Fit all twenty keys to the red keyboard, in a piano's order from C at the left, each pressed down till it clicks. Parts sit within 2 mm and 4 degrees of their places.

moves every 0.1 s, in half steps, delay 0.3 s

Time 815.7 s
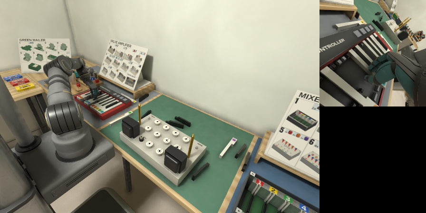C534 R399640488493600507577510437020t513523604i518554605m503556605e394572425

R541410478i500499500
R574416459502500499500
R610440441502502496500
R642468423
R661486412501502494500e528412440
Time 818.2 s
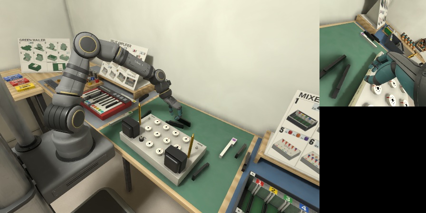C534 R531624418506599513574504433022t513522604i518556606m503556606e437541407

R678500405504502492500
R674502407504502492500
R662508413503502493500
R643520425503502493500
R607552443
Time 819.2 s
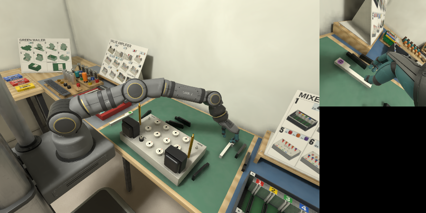C534 R588632387513598514573500431022t513522604i518556606m503556606e482575390

hold
hold
hold
R498500501
hold
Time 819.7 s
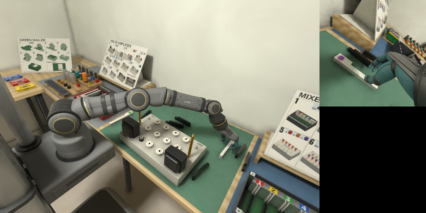C534 R589640387514598515573500431022t513522604i518556606m503556606e484583388

R498508501
R498524501502498499500
R498540501
R500546500
R500542500
R500532500
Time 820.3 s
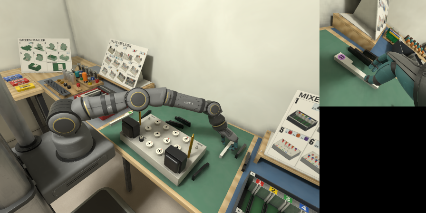C534 R589642387514598515573500432022t513522604i518556606m503556606e484583388

R500522500
hold
hold
hold
hold
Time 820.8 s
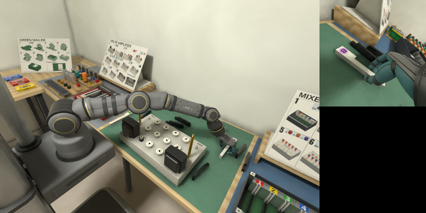C534 R589648387514598516573500432022t513522604i518556606m503556606e485586388

hold
hold
hold
R498498501
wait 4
Rt501511500i500494500m500492500
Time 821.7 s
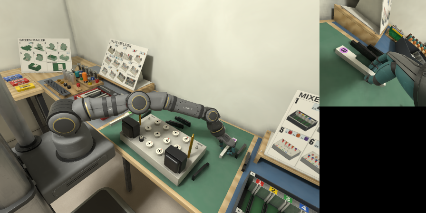C534 R589649387514598516573500432022t513522604i518556606m503556606e485586388

hold
Rt501510499i500493499m500493499
Rt501508499i500491499m500495499
Rt501512497m500493497
Rt501518495i500491498m501491496
Rt501521493i499488496m501490495
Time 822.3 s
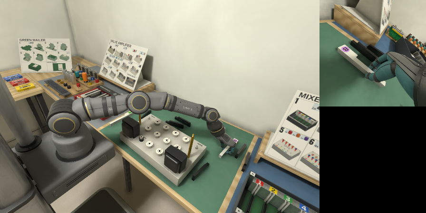C534 R589649387514598516573500432009t513529605i518552606m503551606e485586388

Rt500521493m501489495
Rt499521492m500488494
hold
hold
R498490501
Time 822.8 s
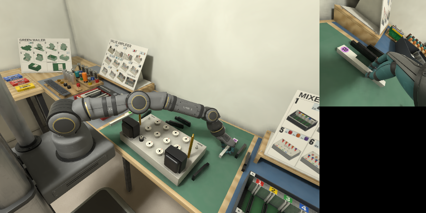C534 R589649387514598516573500432007t513530606i519550607m504549606e485586388

R497472502
R490426507500496500500
R479378512500488500500
R449336529500470500500
R413318547500452500500
R375340570501432502500
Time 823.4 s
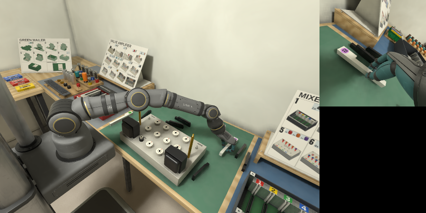C534 R588643387514598516574500433007t513530606i519550607m503549606e484583389

R345380586501418502500
R330430595500408503500
R321464601498404501500
R321484604498402501500
R321494604500400500500
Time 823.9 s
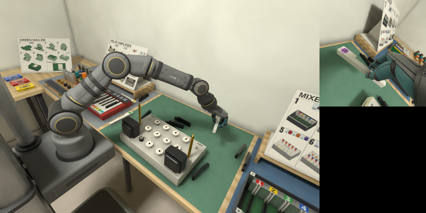C534 R569614398508598520593500463007t513530606i519550607m503549606e468550389

R323496603500400500500
R324498602500400500500
R324498602500402500500
R324500604500402503500
R324500604501402502500
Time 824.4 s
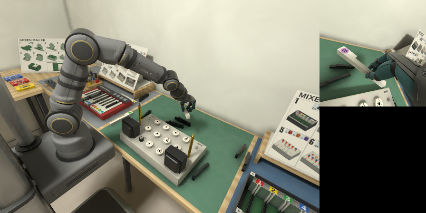C534 R535612417495598520597500526007t513530606i519550607m503549606e448532376

R324500604501400502500
R323500603502400503500
R324498604501400504500
R324498604501402504500
R322498605501402502500
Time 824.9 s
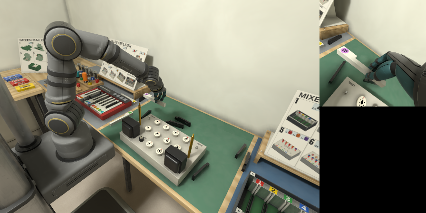C534 R505612434485598513567501574007t513530606i519550607m503549606e436528374

R321498604501402502500
R321498604501402502500
R321498604500402503500
R321498604500402503500
R323500603500404503500
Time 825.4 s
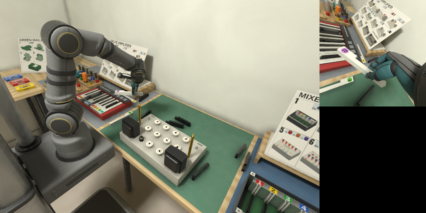C534 R467612455480598499502501600007t513530606i519550607m503549606e434528377

R325504599501406502500
R342524589501414502500
R364552575501428502500
R404592554501448502500
R438620534501468502500
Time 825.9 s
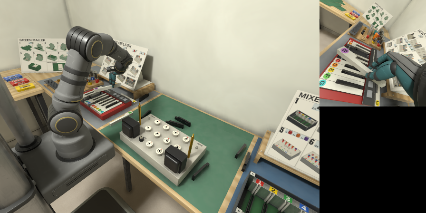C534 R433612475484598486442502581007t513530606i519550607m503549606e445534389

R468614518
R487588507
R496552501
R502524499502498499500
R502508499
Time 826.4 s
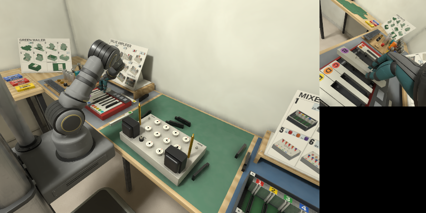C534 R417629484488598482421501561007t513530606i519550607m503549606e451548408

hold
hold
hold
hold
hold
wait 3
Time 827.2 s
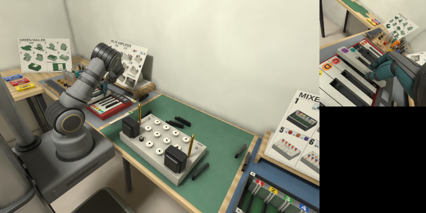C534 R417634484489598482420501560007t513530606i519550607m503549606e452551410

hold
R503498498
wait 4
R502508499498500504500
R500516497496502508500
R500522497494502509500
R500524497
R502524499498500504500
R500522500
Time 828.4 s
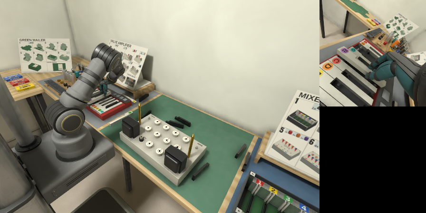C534 R417634483488598482420501560007t513530606i519550607m503549606e453551411

R500516500
R500510500
hold
R502502499
hold
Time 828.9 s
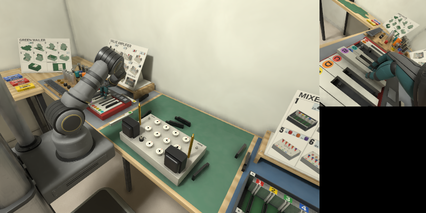C534 R417639483484597480420499560007t513530606i519550607m503549606e454555412

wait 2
Rt499503499i499494498m500499500
Rt500499500i500499500m500499500
Ri500501500m500501500
Rt500499500i500502500m500501500
Rt500498500i500502500m500502500
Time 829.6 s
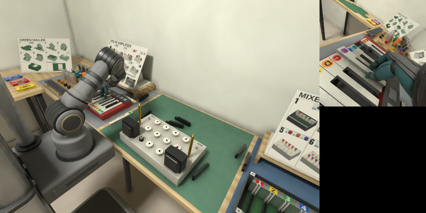C534 R417640483484597480420499560008t513529606i518550607m503550606e454555413

Rt500497499i500502499m500502499
Rt500491499i500506499m500508499
Rt500490499i499504499m501507499
Rt499492499m501503499
Ri500500499
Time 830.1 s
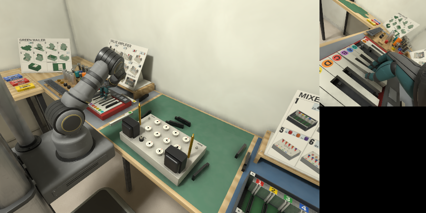C534 R417640483484597480420499560012t513528605i518553607m503552606e454555413

Rt500501500m500499500
Rt500503501i500499500
hold
Rt500502500m500499500
R500492497500500497500
R499478496504502492500
